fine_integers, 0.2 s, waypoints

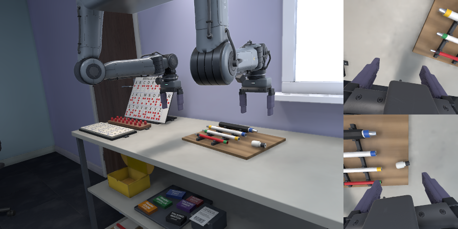R 387 -181 155, 0 0 -100, 0 -100 0, 94. L 331 208 155, 0 0 -100, 0 -100 0, 94. Base. Camera -459 -585 358, 69 70 -21, 70 -71 -8
38730,-18085,15541,31415,-2,-5,9400,33099,20773,15525,-31412,-3,7,9400,0,0,0

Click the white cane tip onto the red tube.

38729,-18085,13741,31416,1,4,9400,33098,20773,13625,-31414,-6,1,9400,10,-2,2
